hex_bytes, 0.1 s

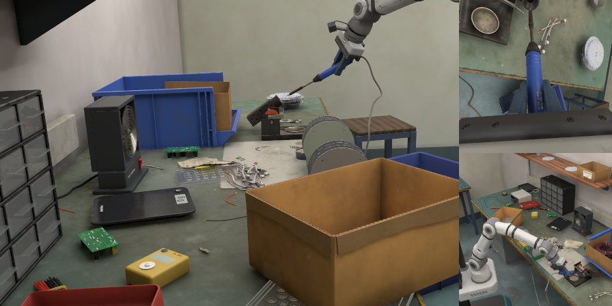R 344 238 1821, -35 84 42, -18 -50 84, 22. Camera 1201, -1 27 96, 100 5 0

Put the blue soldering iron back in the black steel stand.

81F803824800800800FF3
